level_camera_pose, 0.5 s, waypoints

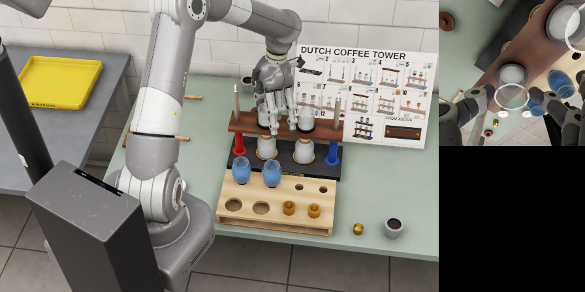R 55 1230 1270, -15 98 -8, 45 0 -90, 47, tips 0 -36 176, 30 99 175, 0 34 178, -30 98 175. Base. Camera 1451, -5 74 68, 100 7 0
R514807567485598492545500410047t500500500i500500500m500500500r500500500 B500500500

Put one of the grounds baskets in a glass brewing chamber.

R519797562485599493545500411070t500489500i500522485m500511500r500521486
